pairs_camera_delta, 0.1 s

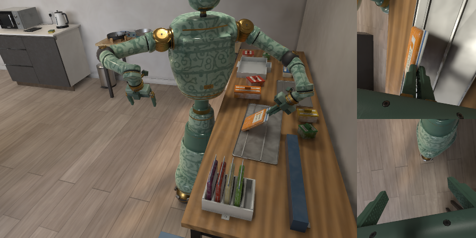R -179 -81 1239, 13 59 80, 97 8 -21, 110. L 491 -33 1308, -58 50 64, 72 69 11, 4. Base. Camera 1702, -6 -83 -55

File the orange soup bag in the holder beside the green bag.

L: position x=-26 y=-25 z=-3 rotation rx=-2.8 ry=+3.2 rz=-4.6 grip=-4
